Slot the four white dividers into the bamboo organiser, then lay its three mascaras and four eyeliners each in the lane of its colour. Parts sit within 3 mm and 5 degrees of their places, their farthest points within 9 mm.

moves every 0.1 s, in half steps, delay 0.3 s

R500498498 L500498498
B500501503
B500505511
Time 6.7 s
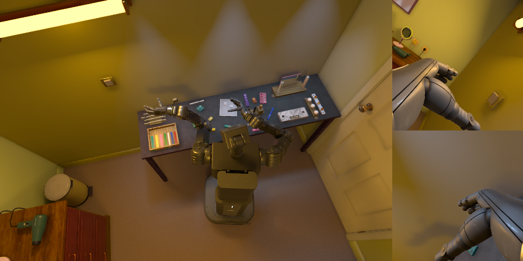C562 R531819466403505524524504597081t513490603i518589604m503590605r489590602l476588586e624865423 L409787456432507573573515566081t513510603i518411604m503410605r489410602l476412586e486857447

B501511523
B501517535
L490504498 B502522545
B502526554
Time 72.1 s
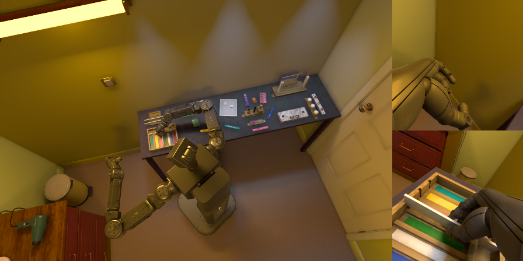C562 R403889448507594467402501481003t514530605i523545606m504546605r491536547l482535543e495831470 L340841390512564576599500485024t513486591i513435592m505464562r492466555l482467550e368820278

Rt499499500i498504500m501503501r500498506l500499503
Rl500499502
R504500500498500500500r500500503l501499502
R504504498m500501500r500500502l501499503
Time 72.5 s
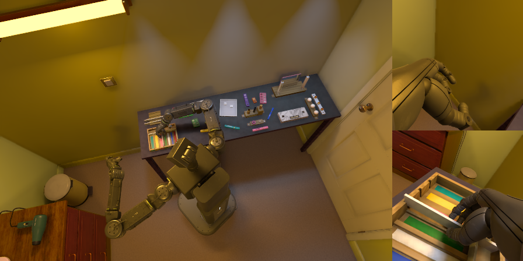C562 R403889448507594467402501481012t513526604i522552605m504551605r491535550l482533545e495831470 L340841390512564576599500485024t513486591i513435592m505464562r492466555l482467550e368820278

R504502500494500502500r500500502
R504496502488500504500
R504490504488500506500l500500501
R504492502490500504500
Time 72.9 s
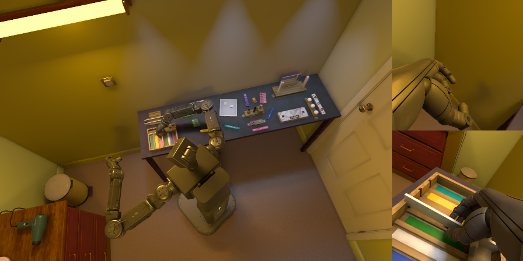C562 R403889448507594466402501481013t513527605i520553606m505552605r491534554l482532548e495831470 L340841390512564576599500485024t513486591i513435592m505464562r492466555l482467550e368820278

R502492500494500504500l500500501
hold
R502498500
hold
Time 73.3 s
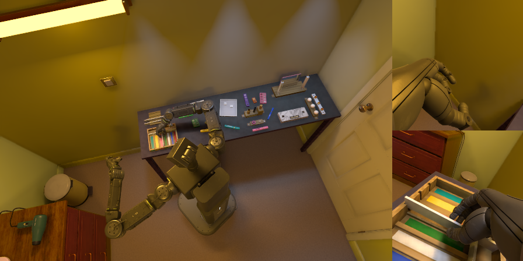C562 R403888448505592460402497481013t513527605i520553606m505553605r491534555l482532549e496833470 L340841390512564576599500485024t513486591i513435592m505464562r492466555l482467550e368820278

hold
hold
R502496498
R502494498500498498500
R502492498
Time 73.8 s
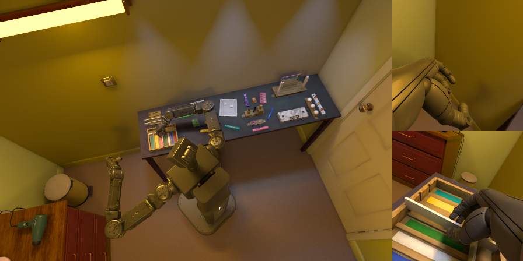C562 R403888448505591459402497481013t513527605i520553606m505553605r491534555l482532550e496834470 L340841390512564576599500485024t513486591i513435592m505464562r492466555l482467550e368820278

R502492498
hold
hold
hold
